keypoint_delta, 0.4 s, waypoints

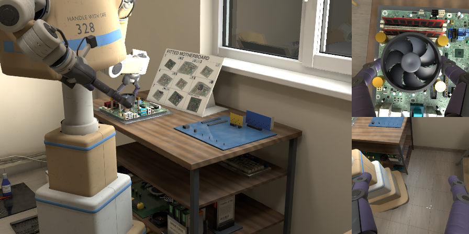R -171 281 1077, 48 65 59, 71 12 -70, 126, tips 0 -74 146, 0 74 147. L -250 568 2128, -32 88 34, 73 0 68, 87, tips 0 53 146, 0 -50 147. Base. Camera 651, 0 30 95, 100 1 0

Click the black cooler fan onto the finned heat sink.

L500503499488500491510500511t500469496i500546490
